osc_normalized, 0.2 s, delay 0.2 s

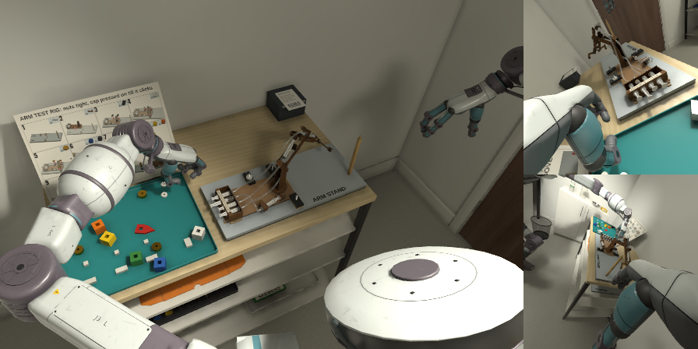R 805 -449 223, 0 1 -100, 9 100 1, 119, tips 21 -14 152, 30 130 154, 6 130 155. L 803 369 60, 0 1 -100, -43 90 1, 17, tips 24 -32 134, 26 -85 135, 9 -54 93. Base. Camera -36 240 1015, 66 -9 -75, -10 -99 4

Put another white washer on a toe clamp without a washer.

[0.000, 0.000, 0.000, 0.000, 0.000, 0.000, -1.00, 0.000, 0.000, 0.000, 0.000, 0.000, 0.000, 0.000, 0.000, 0.000, -0.014, 0.126, -0.040, -0.006, -0.003, 0.010, 0.72, 0.000, 0.000, 0.000, 0.000, 0.000, 0.000, 0.000, 0.000, 0.000, 0.000, 0.000, 0.000]
